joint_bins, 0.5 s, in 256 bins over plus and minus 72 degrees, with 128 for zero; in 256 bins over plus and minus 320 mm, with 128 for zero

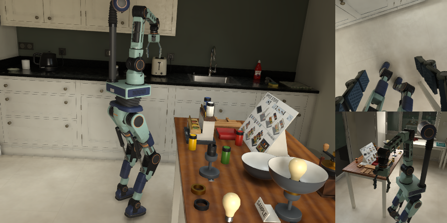R joints -2 1 30 104 -1 68 -14, 386 225 350, 10 6 -99, 73 -69 3, 90. Torso joints 411. Base. Camera -1257 -1735 624, 66 70 -29, 74 -67 6

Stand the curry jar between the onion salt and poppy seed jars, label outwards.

128 128 128 128 128 128 128 166 128 186 136 96
